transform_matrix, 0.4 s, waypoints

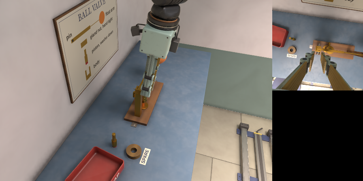R 750 -430 159, 12 0 -99, 1 -100 0, 27. Camera 596 175 645, 24 -74 -63, -95 -32 2
matrix: 0.992 0.006 0.123 0.750 0.006 -1.000 0.004 -0.430 0.123 -0.003 -0.992 0.159; gripper: 0.027

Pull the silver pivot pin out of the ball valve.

matrix: 0.992 0.006 0.126 0.751 0.005 -1.000 0.002 -0.430 0.126 -0.002 -0.992 0.155; gripper: 0.000
